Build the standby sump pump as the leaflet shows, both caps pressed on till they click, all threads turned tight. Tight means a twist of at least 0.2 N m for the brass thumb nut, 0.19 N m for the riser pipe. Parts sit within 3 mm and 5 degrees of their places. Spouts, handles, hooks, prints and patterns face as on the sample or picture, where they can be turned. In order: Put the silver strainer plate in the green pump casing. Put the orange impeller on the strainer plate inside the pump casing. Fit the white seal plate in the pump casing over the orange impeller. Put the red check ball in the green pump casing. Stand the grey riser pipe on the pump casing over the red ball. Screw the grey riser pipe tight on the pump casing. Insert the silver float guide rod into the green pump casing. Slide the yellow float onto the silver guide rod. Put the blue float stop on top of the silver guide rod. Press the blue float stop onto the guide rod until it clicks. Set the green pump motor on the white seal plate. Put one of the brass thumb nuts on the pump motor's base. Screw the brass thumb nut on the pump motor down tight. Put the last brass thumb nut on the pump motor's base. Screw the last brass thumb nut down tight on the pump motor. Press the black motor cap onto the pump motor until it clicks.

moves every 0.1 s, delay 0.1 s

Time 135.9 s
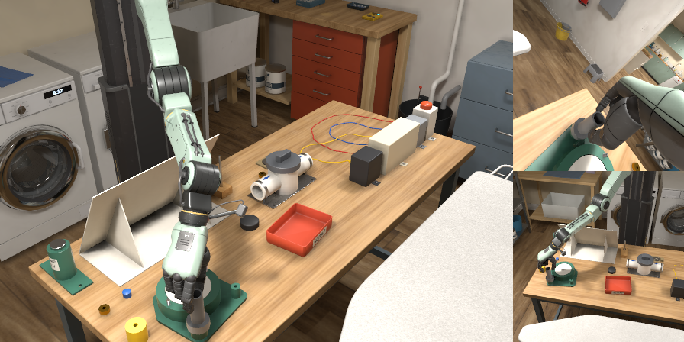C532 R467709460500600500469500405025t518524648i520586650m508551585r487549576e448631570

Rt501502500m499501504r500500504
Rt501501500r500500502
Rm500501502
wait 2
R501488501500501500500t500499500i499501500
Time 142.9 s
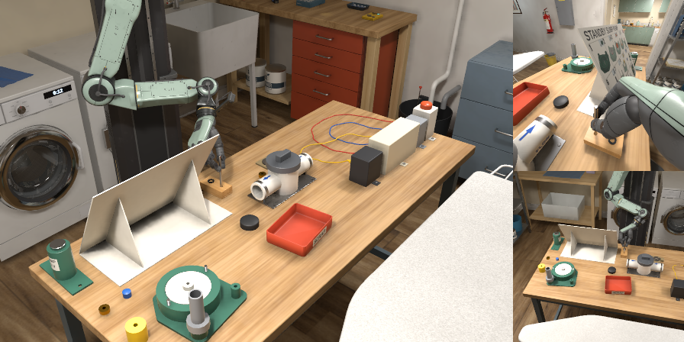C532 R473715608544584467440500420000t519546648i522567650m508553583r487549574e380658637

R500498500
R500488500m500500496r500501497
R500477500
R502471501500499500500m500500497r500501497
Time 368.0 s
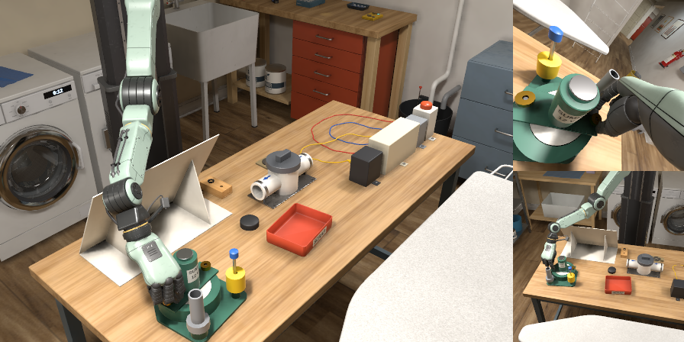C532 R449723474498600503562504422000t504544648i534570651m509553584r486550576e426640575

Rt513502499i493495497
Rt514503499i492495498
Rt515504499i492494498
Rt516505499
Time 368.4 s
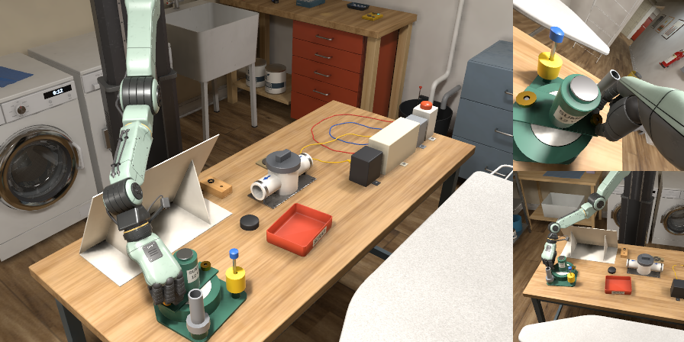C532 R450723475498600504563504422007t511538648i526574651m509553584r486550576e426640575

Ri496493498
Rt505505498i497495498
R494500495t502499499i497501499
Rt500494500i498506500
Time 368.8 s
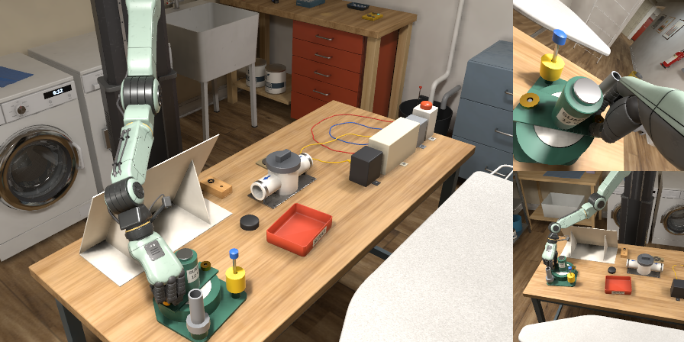C532 R451723475499600504563504422007t520537648i522574650m509553584r486550576e426640575

hold
R499500500i500503500
hold
hold
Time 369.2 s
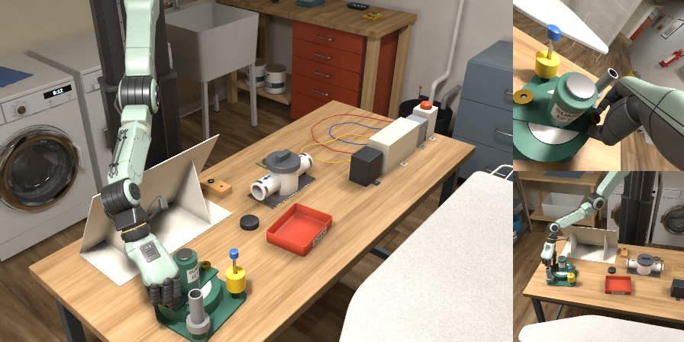C532 R448723474498600503562504421016t520532648i521581650m509553584r486550576e426640575

R502500500
Rm500500502r500500501
Ri499500500m499499505r500499504
R499500500
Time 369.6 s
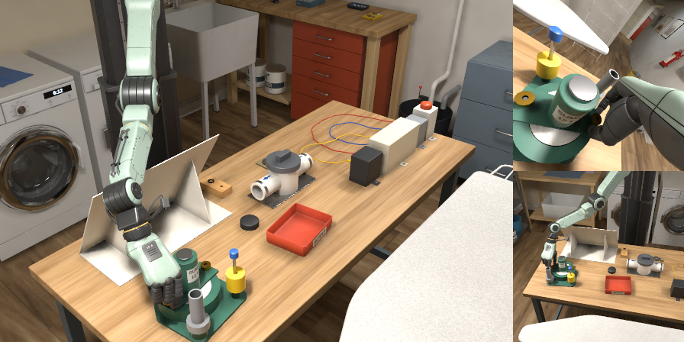C532 R449723474498600503562504421016t520532648i521580650m508553586r486549577e426640575

Rt500499501i499501500m499500502
R499499500m500500501
R499499499t500499500i500502499
Ri500501500
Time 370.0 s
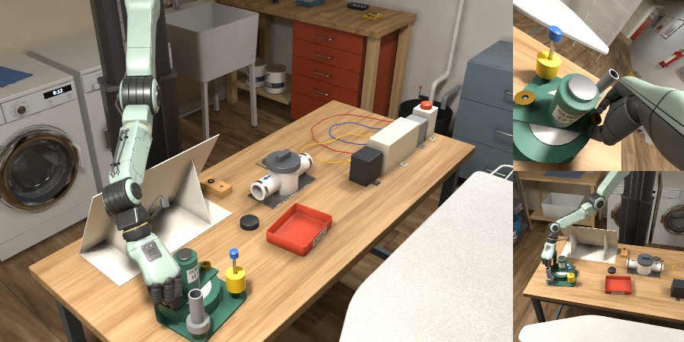C532 R449723474498600503562504422017t520531649i520581650m508552589r486549579e426640575

hold
hold
Ri500499500
Rt500503500i500496500
Rt500505500i501494500
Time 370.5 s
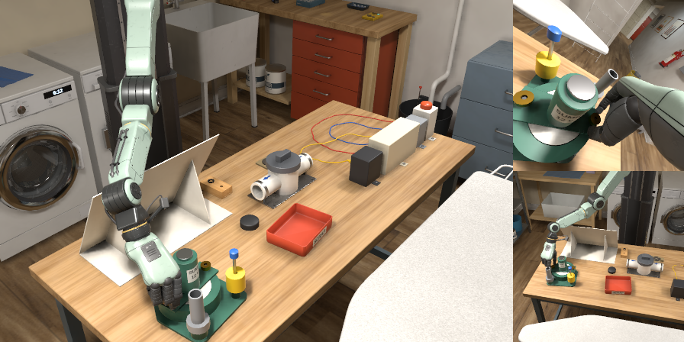C532 R449723474498600503562504421017t520531649i520582650m508552589r486549579e426640575

Ri501494500
Rt500504500i501494500
Rt500504500i500499499
hold
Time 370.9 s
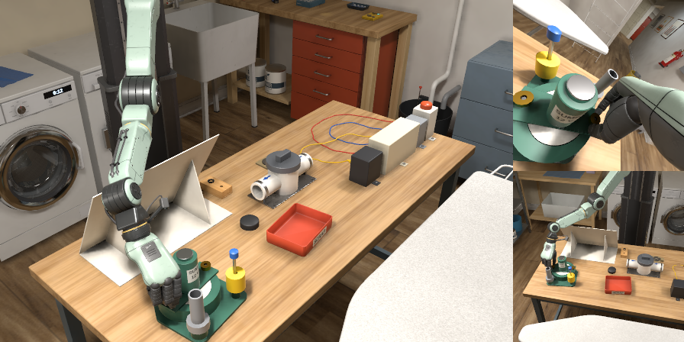C532 R449723474498600503562504421010t520536649i521578650m508552589r486549579e426640575

Rt500502499i500494498
Rt500506498i501488498m500500497r500500497
Rt501510497i502483496m500500496
Rt501511497r500500496
Ri502486496m500500496r500500497
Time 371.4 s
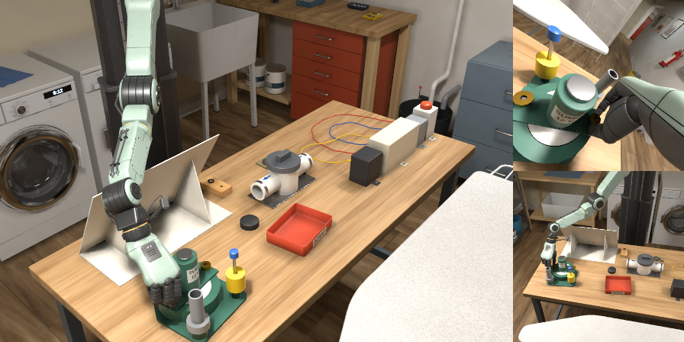C532 R449723473498600503562504422008t520536648i521576650m508552586r486549576e426640575

Rm500500496r500500497
Rr500500497
Rm500500496r500501497
hold
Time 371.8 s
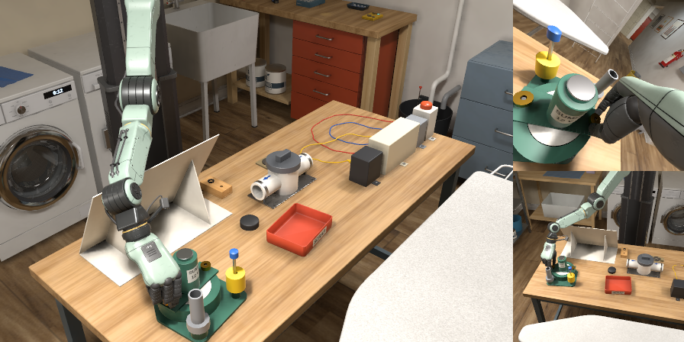C532 R449723473498600503562504422008t520537648i521576650m508553582r486549573e426640575

Rm500500496r500501497
hold
Rm500501497r500501497
hold
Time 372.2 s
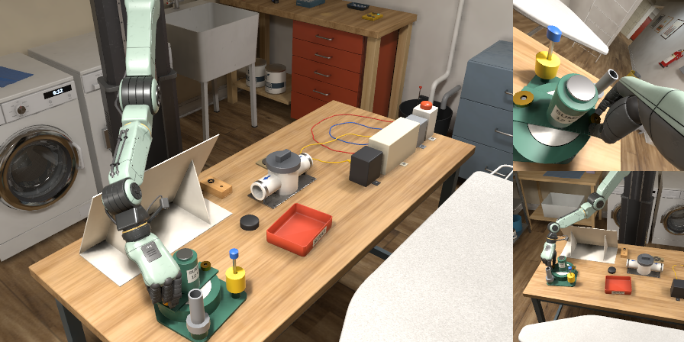C532 R449723473498600503562504422009t520537648i521576650m508554577r486551568e426640575

hold
Rt501509498i501491498m500499502r500499502
Rt500497500i500503500m500499503r500499503
Rt499495500i501505500m500499504r500499504
Rt493496500i506503500m500500504r500500503
Rt487501500i512498500r500500503
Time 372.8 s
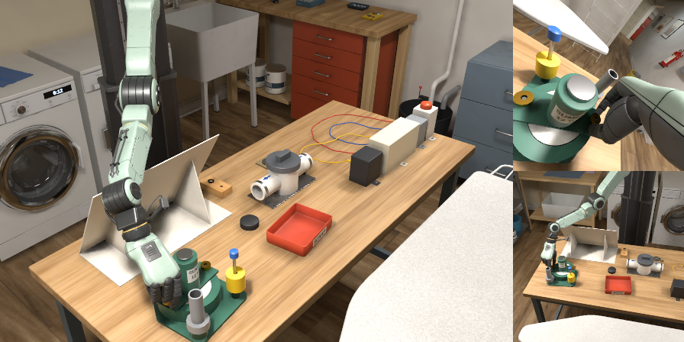C532 R449723474498600503562504422013t519534648i521579650m508552580r486550572e426640575

Rt484507500i515493500m500500503
Rt488509500i512491500r500500502
Rt497510500i504491499
Rt506512499i497488497m500500501
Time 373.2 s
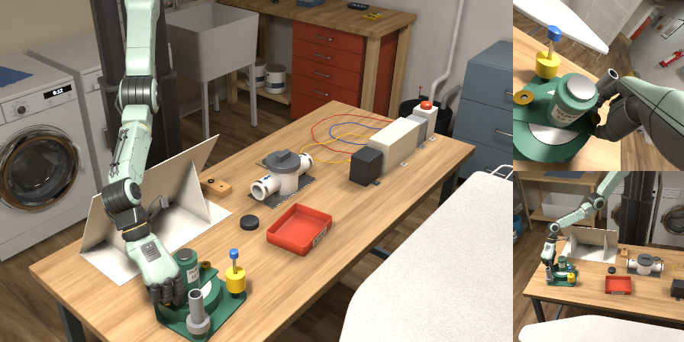C532 R449723474498600503562504421002t502541649i538572651m508552583r486550575e426640575

Rt511513498i493486496r500500501
Rt511507500i493489497m500500501
Rt510506500
Rt511506499i494490496m500501501r500500501
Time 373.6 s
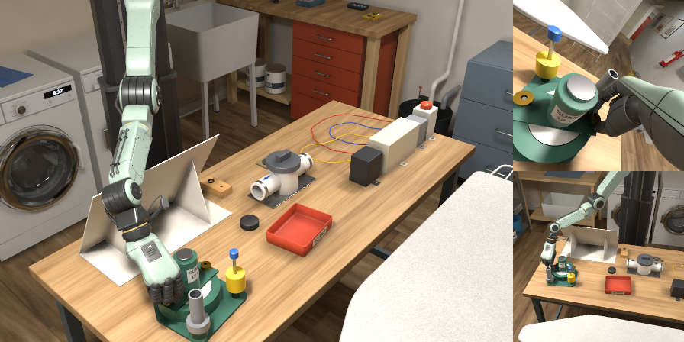C532 R449723474498600503562504422000t506544649i535570651m508552584r486550576e426640575

Rt512507498i493490496
Rt514507497i493490495
Rt515508497i493490495
Rt515509497i493489496m500500501
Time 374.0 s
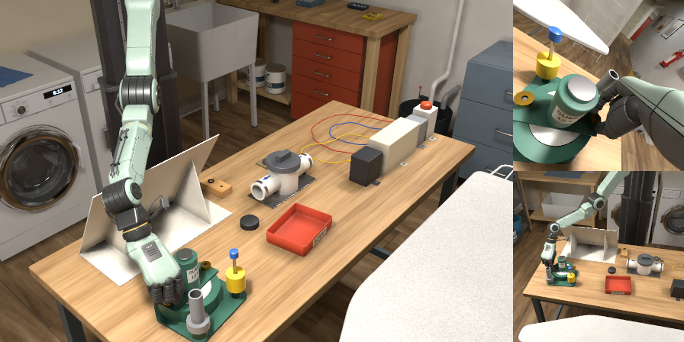C532 R449723474498600503562504422002t507541647i529573650m508553585r486550576e426640575

Rt516510497
Ri496488496
Rt512511497i498488496
Rt510504499i498495498
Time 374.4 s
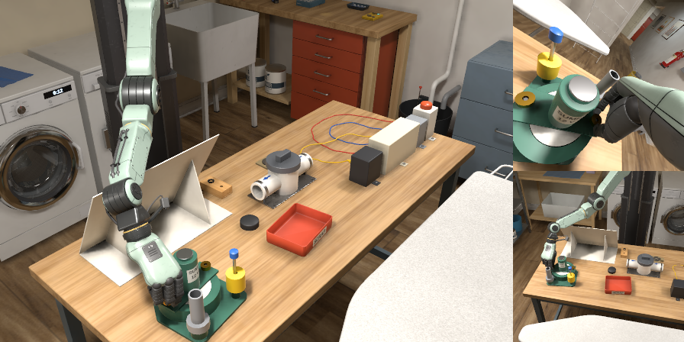C532 R450723474498600503563504422006t510539647i524575651m508553586r486550576e426639575

Rt509496500i497503499
Rt509494501i497505500
Ri499504500
hold
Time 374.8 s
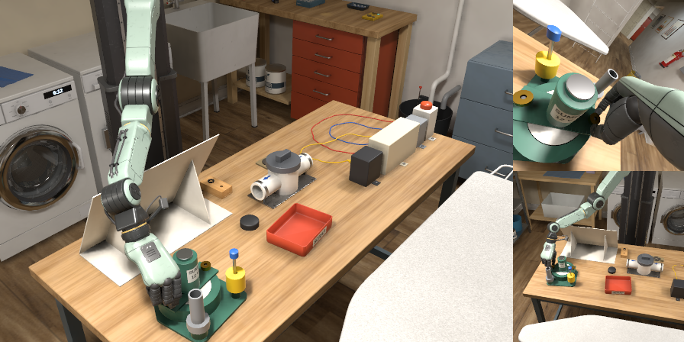C532 R448723473498600503562504422013t518534648i521579650m508553586r486550576e425640575

hold
hold
hold
Ri499500500m500500502r500499502
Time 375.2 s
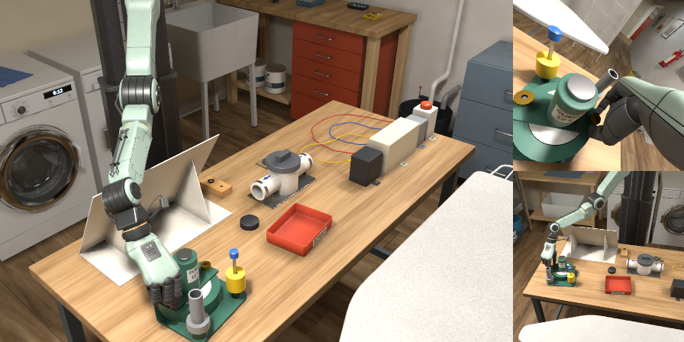C532 R449723474498600503562504421015t519532648i521580650m508553586r486550576e426640575

Rr500499503
Rt500499501i499501500m500500502r500499503
R501500500500496500500t501498500i500502499m500500502
R501500500500491500500
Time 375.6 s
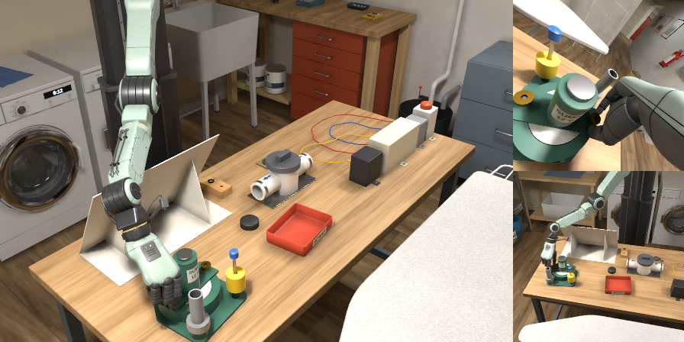C532 R449723474498600503564504423016t519531649i520581650m508553588r486548579e425639574

R501499500499489500500i500501500
R500499500499489500500t500499500
R500500501500493500500
hold
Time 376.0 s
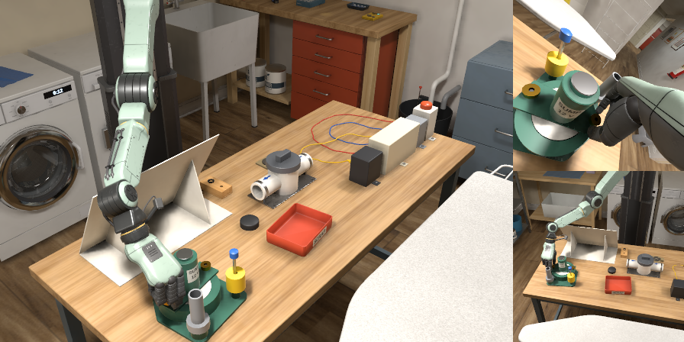C532 R449723474497600502574503433018t520530648i520583650m508553589r486548580e424634570

hold
Rt500501500i500498500
Rt500505500i501495500
Ri501494500
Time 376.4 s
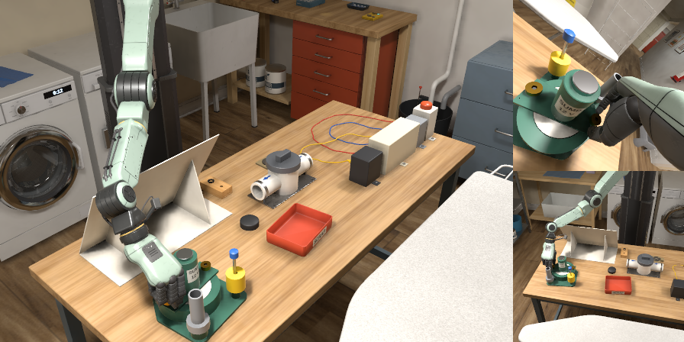C532 R449723474497600502574503433017t520531649i520581650m508553589r486548580e424634570

Ri500494500
Rt500504500i500499500
Rt500502500i500495499
Rt501512497i502485496m500499498r500500498
Rt502522493i504475492m500499496r500500496
Rt503526490i505472489
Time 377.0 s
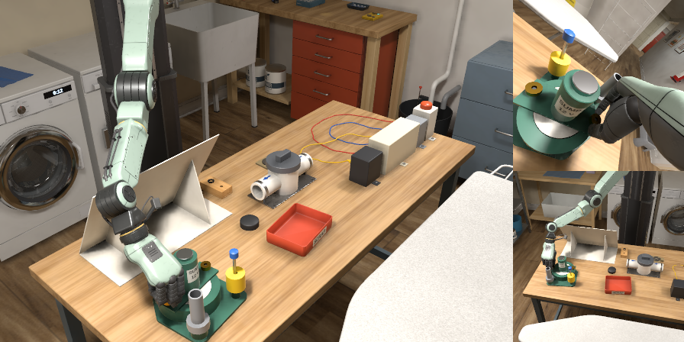C532 R449723474497600502574503433010t520536649i521577650m508553588r486548579e425634570

Rt502527490i505471489m500500496r500500496
Rm500500496r500500497
Rm500500496r500500497
Rt503527491m500500496r500501497
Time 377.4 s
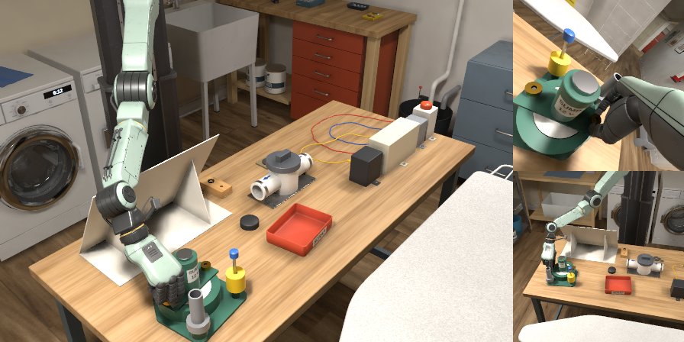C532 R449723474497600502574503433009t519536648i521576650m508552583r486548574e424634570

R499500500500506500500
R499500500500513500500m500500496r500501497
R500499500500517500500
R500499500500518500500m500501497r500501497
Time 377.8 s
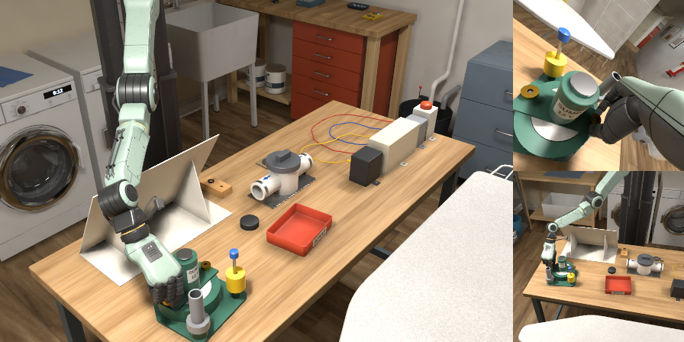C532 R449723474498600502565503424008t518536648i521576650m509553579r486550570e426640575

R500499500500518500500t505525492i505475491m500501498
R500500500500517500500t505517495i503482494m500501498r500501498
R499499500500517501500t506515496i502485495r500502498
R500499500500517501500t506516496
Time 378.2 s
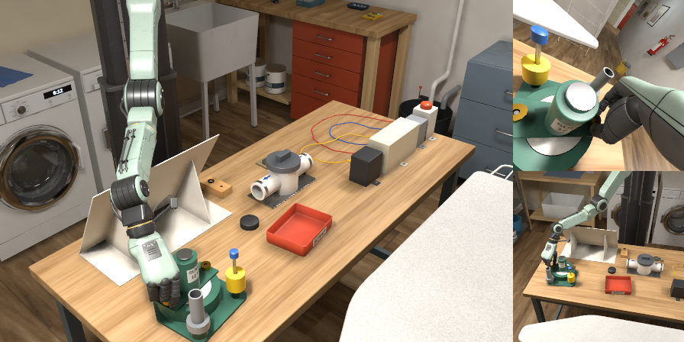C532 R449723474499600503543503410008t516536648i523575650m509554576r486551568e428645581

R500500501500517500500t507517495i502483494r500501500
R500499501500517500500t508521494i502481494
R499499501500511501500t510523493i503478493
Rt511526492i503476491
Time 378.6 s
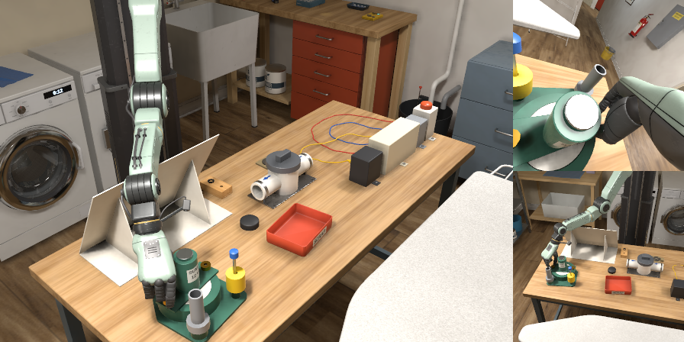C532 R449723474500600503519503402008t514537648i522574650m509554576r486552567e430648585

R499500501500501500500t512527491i504474490
hold
Rt510522493i502479492
Rt503508498i499492497
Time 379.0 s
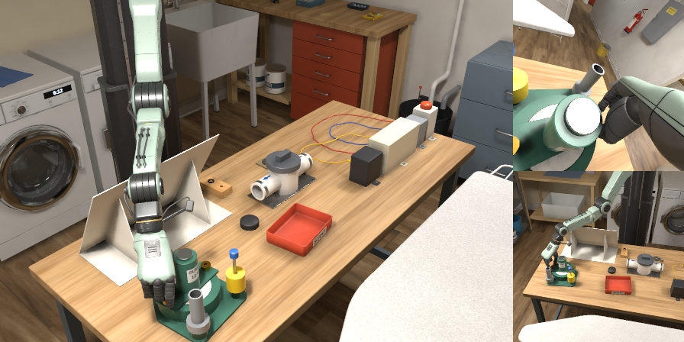C532 R449723474500600503518503402007t515537648i524574650m509554576r486552567e430648585

Rt499499500i499500500
Ri500501500
Rt501499500
Rt501499500i499500500
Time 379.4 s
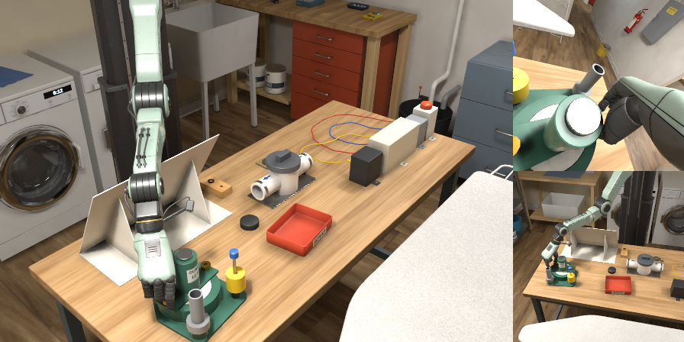C532 R449723474500600503518503402010t514536648i523576651m509554576r486552567e430648585

R500500500t501497500i499501500
Rt501494500i498506499m500499503r500499503
Rt503495500i498507499m500498508r500499506
Rt504497500m499499510r500499506
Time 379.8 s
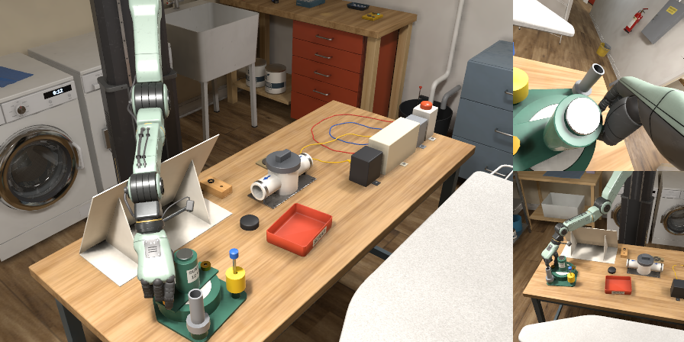C532 R449723474500600503518503402015t515532648i521580650m509553577r486551569e431648585

Rt504499501i499502500m499499508r500499506
Rm500500503r500498505
Ri500499500m500500503r500498505
Rm500500503
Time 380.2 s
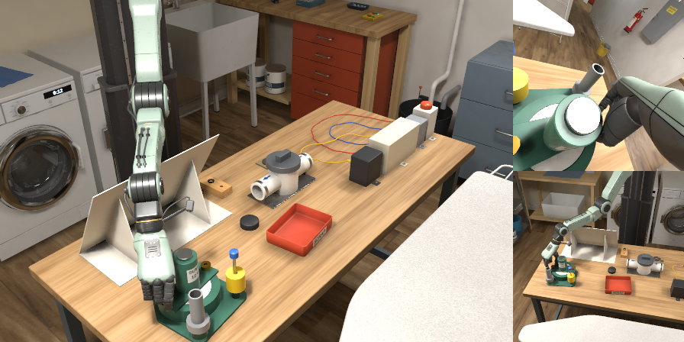C532 R449723474500600503518503402019t519530649i520584650m508552586r486549577e431648585

Ri500499500r500499502
R500498500t500498500i499501500m500501502
R500489500t500495500i499504500r500500501
R499478501t500491500i499508500
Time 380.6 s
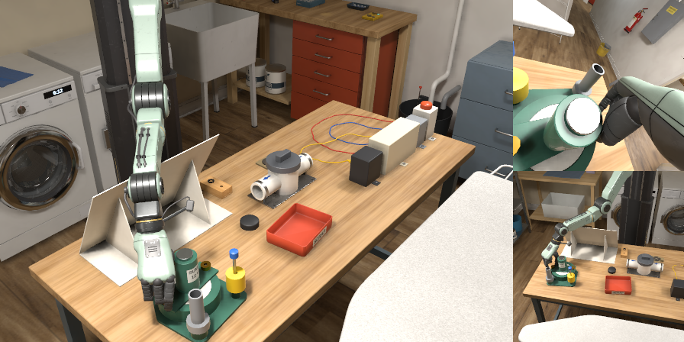C532 R449722474500600503518503402020t519529649i520584650m508552589r486548579e430648585

R497471506497501499500t501489500i500510500
R494469512494501497500t501488500i500511500
R491472518491501495500t500488500i500511500
R489473522489501494500i500508500
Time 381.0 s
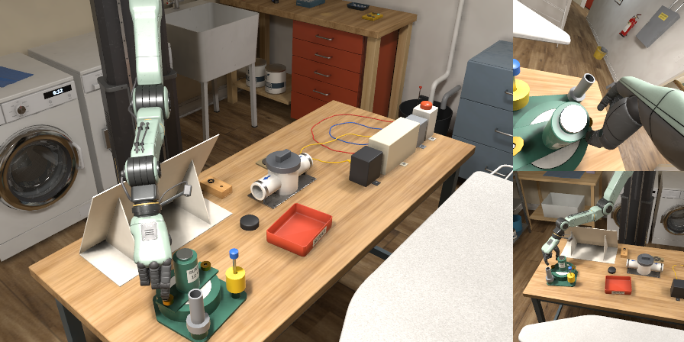C532 R447708478504600494516494402041t520514649i519598650m508552589r486549580e428655596

R488475526488502493500
R488473529487503492500
R492473533486505492500
R501475537487508491500
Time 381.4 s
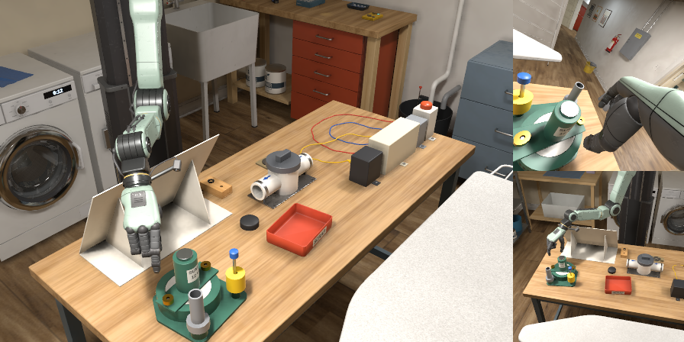C532 R443696489513596474510472404048t519510649i519602650m508552589r486549580e425665618

R512480538490511491500
R523488534494513492500
R529494530498513494500
R532498526500513494500
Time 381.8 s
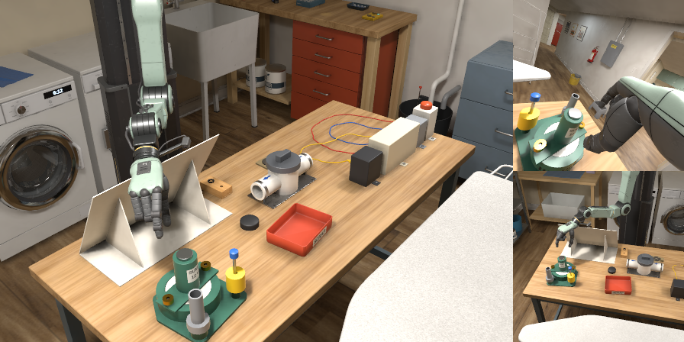C532 R451689504518590461488463408048t519510649i519602650m508552589r486549580e426668637

R533500524501513494500
R534501524502514495500
R536502526503515495500
R538501527502515494500
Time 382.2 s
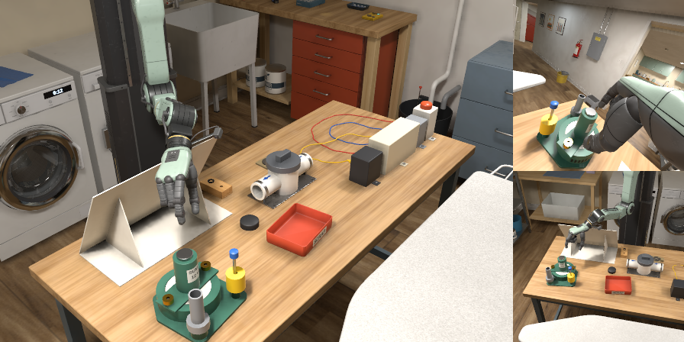C532 R466689515516590459466466412048t519510649i519602650m508552589r486549580e427669641

R539503529502516493500
R539507533503516492500
R536513537503516492500
R531519540503515492500
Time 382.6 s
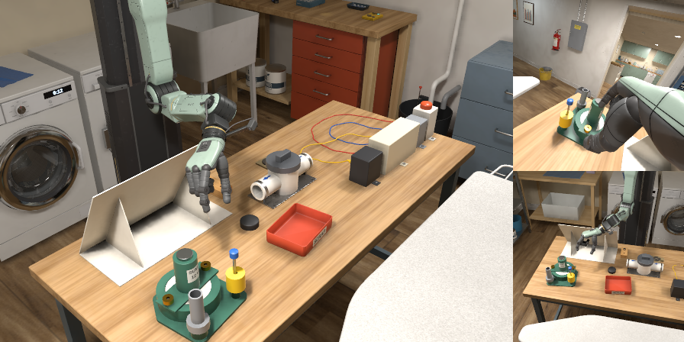C532 R483692529516589457442473423048t519510649i519602650m508552589r486549580e430669641

R523525542503514491500
R515529543503512490500
R509533544503510491500
R504536543503508491500
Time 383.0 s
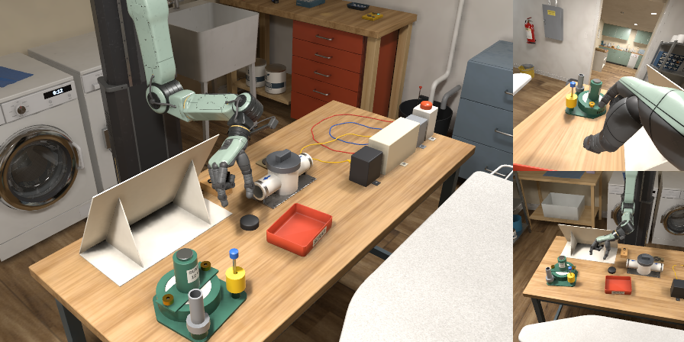C532 R491701545519587455427482434048t519510649i519602650m508552589r486549580e429669644

R502538542503508491500
R501538542503508491500
R503538539502507492500
R504538533502507493500
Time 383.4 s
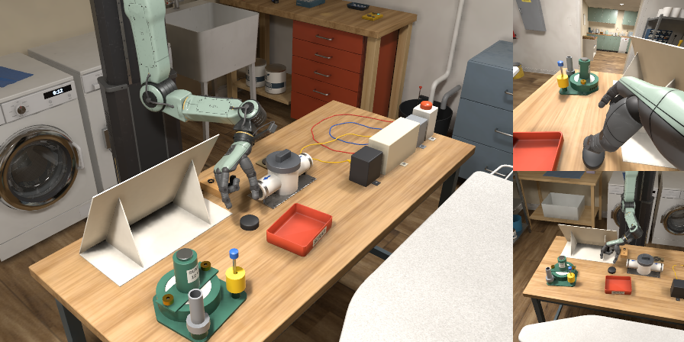C532 R492719565526584453417494445048t519510649i519602650m508552589r486549580e423669647

R504533519503505495500
R505526504503502497500
R504516498
R501507498
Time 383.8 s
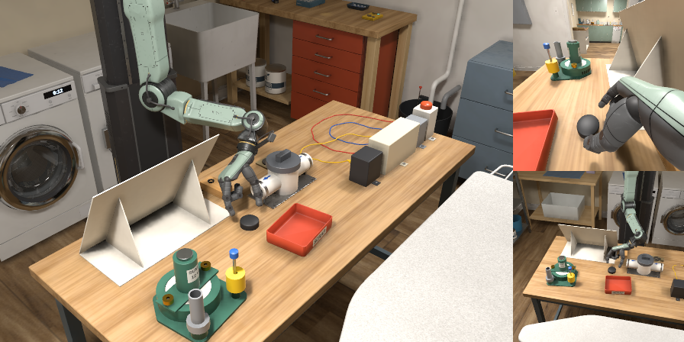C532 R494729570528584453414500449048t519510649i519602650m508552589r486549580e425669646

hold
hold
R502506498
R504512495
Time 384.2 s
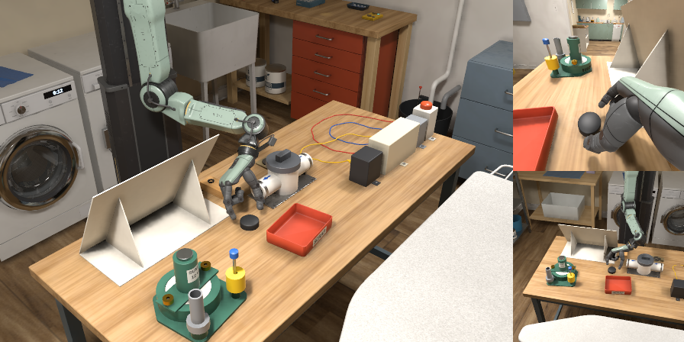C532 R495731569528584453414500449048t519510649i519602650m508552589r486549580e425669646

R504513493
R503510494t500502500i500498500
R502507496t500505500i500495500
R501504498
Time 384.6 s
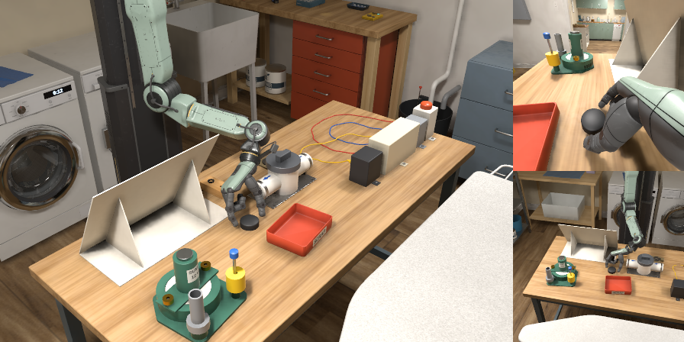C532 R496736567528584453414500449046t519511649i519600650m508552589r486549580e428669645

R501502499t500504500i500495500
Rt500504500i500495500
Rt500504500i500495500
Rt500504500i500495500
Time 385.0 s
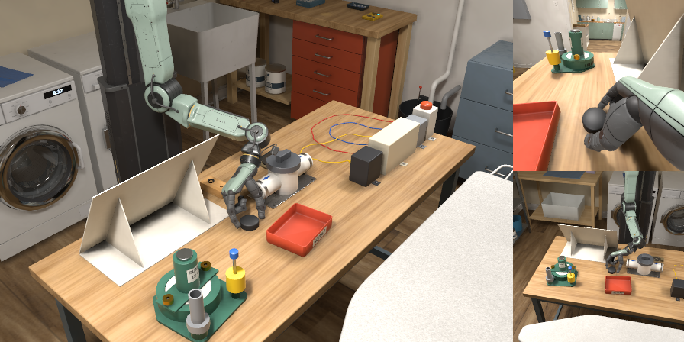C532 R496736566528584454414500449039t520515649i519594650m508552589r486549580e429669645

Rt500504500i500495500
Rt500504500i500495500
Rt499504500i500495500
Rt500505499r500500499
Rt500511498i501490498m500500496r500500496
